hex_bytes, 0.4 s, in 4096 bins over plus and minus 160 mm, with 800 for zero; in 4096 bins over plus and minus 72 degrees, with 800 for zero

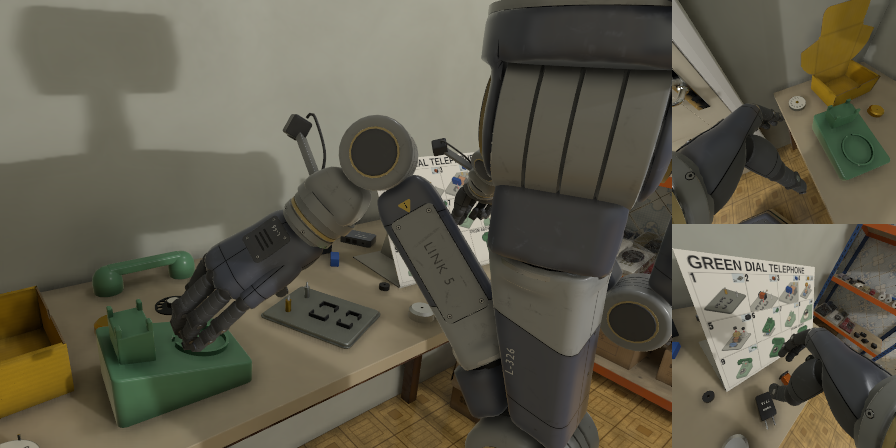R 264 312 902, -24 93 28, 45 -15 88, 45, tips 15 16 124, 24 76 125, 6 77 125, -10 40 67, -21 39 60. L -101 265 452, -21 88 41, 83 -6 56, 96, tips 15 12 123, 21 -106 124, 4 -106 125, -13 -107 122, -28 -104 102. Base. Camera 489, 2 34 94, 100 -5 0

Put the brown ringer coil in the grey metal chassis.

67293D9847D476A99C8BC8018087FF8058017FF80680A7FE8018048058097FF800800800800800800800000800800800800800800800800800800800800800800800800800800
